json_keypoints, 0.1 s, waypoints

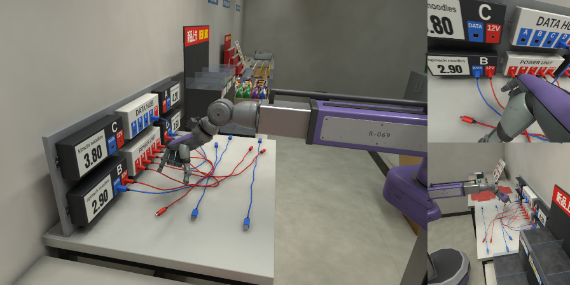R 721 -254 943, 29 35 -89, 62 -77 -10, 65, tips 15 -10 122, 15 103 119, 6 36 87, -9 31 78, -18 32 70. Base. Camera 758 489 1354, -19 -90 -39, -98 20 2
{"arm": {"points": [685.8, -296.1, 1049.5, 694.2, -220.9, 947.2, 747.0, -286.4, 938.3], "thumb": [15.3, -10.1, 122.4], "index": [15.5, 102.8, 118.7], "middle": [6.1, 36.3, 86.8], "ring": [-8.5, 31.3, 78.2], "little": [-18.3, 32.0, 70.4]}, "base": [0.0, 0.0, 0.000]}

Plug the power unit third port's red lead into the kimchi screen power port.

{"arm": {"points": [685.0, -272.5, 1038.3, 673.2, -195.0, 938.0, 739.5, -246.4, 926.3], "thumb": [14.8, -10.0, 122.5], "index": [15.5, 103.1, 118.7], "middle": [6.2, 36.1, 86.3], "ring": [-8.3, 30.9, 76.9], "little": [-18.1, 32.3, 71.0]}, "base": [0.0, -0.1, 0.000]}
